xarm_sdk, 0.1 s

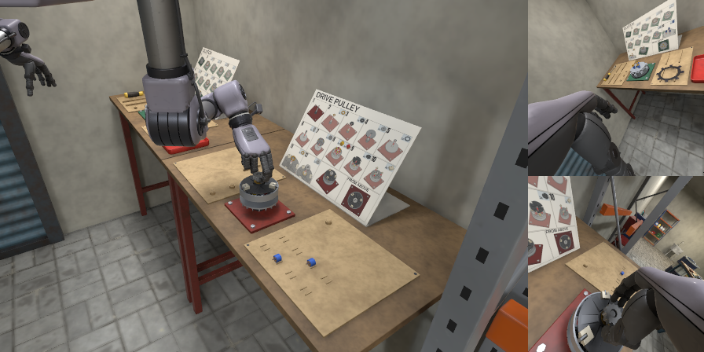R 284 -360 122, 1 -1 -100, -79 -62 0, 40, tips 15 19 125, 23 74 126, 5 74 125, -11 41 63, -27 38 58. L 593 425 260, 0 0 -100, -100 0 0, 96, tips 15 12 123, 26 -105 124, 5 -106 125, -16 -106 122, -40 -102 103. Base. Camera -541 -424 594, 86 5 -50, 6 -100 0
right.set_servo_cartesian([284.4, -359.7, 122.4, 179.8, -0.8, -51.9])
right.set_gripper_position(354)
right.move_thumb(15.1, 19.0, 124.6)
right.move_index(22.9, 73.9, 125.8)
right.move_middle(5.0, 74.0, 125.0)
right.move_ring(-11.5, 41.2, 63.2)
right.move_little(-27.1, 37.5, 57.8)
left.set_servo_cartesian([592.6, 424.7, 260.2, -180.0, 0.0, -90.0])
left.set_gripper_position(850)
left.move_thumb(15.0, 12.0, 123.1)
left.move_index(25.9, -105.4, 124.4)
left.move_middle(5.0, -106.2, 125.3)
left.move_ring(-16.1, -106.3, 121.7)
left.move_little(-39.7, -102.0, 103.2)
base.move(0.0, 0.0, 0.0)

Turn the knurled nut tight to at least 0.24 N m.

right.set_servo_cartesian([284.3, -359.7, 122.4, 179.8, -0.8, -51.9])
right.set_gripper_position(348)
right.move_thumb(15.1, 19.2, 124.6)
right.move_index(23.1, 74.1, 125.9)
right.move_middle(5.0, 74.6, 124.8)
right.move_ring(-11.5, 39.8, 66.2)
right.move_little(-27.1, 37.6, 59.2)
left.set_servo_cartesian([592.5, 424.6, 260.0, -180.0, 0.0, -90.0])
base.move(0.1, 0.0, 0.0)
